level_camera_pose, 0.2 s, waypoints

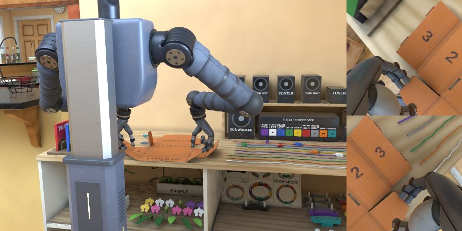R 100 416 1569, -41 91 5, 91 41 10, 36, tips 15 23 124, 24 75 126, 7 72 125, -10 40 66, -21 39 59. L -217 416 1629, 40 91 -10, 81 -40 -42, 37, tips 15 -22 124, 24 -75 126, 6 -72 125, -10 -40 66, -22 -39 59. Base. Camera 479, 0 17 99, 100 3 0
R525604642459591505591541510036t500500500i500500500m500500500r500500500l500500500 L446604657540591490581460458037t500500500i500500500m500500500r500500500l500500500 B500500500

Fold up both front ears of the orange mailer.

R521601643457590504590542511019i500489498m500496499 L450600656541590489580458457019i500510498m500503500l501500500
